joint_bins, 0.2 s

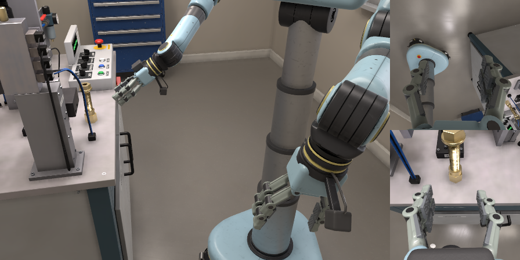R joints -35 30 101 -40 -43 93, 283 -524 942, 60 -56 -57, -69 -73 -1, 69. L joints 45 1 49 15 -93 -148, 602 196 1037, 0 -24 -97, 53 -82 21, 80. Torso joints 692. Camera 1023 301 1471, -70 -48 -53, -56 83 0

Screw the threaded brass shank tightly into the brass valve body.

done
